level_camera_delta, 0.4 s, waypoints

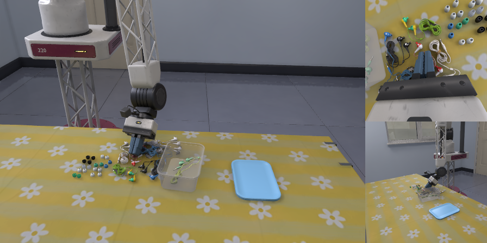R -142 534 758, -19 70 -69, -96 1 28, 1. Camera 558, 1 49 87, 100 -2 0

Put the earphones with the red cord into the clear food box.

R492488487500500500499
